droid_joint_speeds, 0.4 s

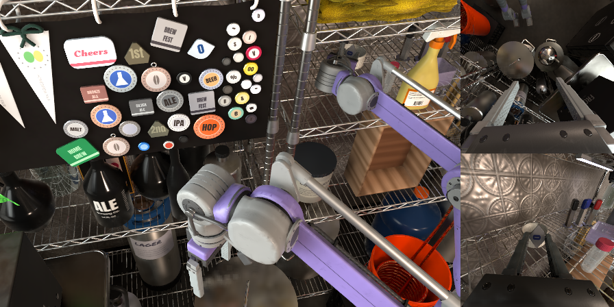R joints 23 22 81 -75 61 -91, 528 -618 1319, 10 -97 -24, -99 -10 -3, 33. L joints 0 15 62 0 86 0, 482 176 1256, 0 0 -100, 0 100 0, 80. Torso joints 331. Camera 256 459 1945, 39 -59 -71, -83 -55 0

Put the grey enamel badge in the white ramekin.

[0.03, 0.10, -0.05, 0.00, 0.01, -0.07, 1.00, 0.00, 0.00, 0.00, 0.00, 0.00, 0.00, 0.00, 0.000]
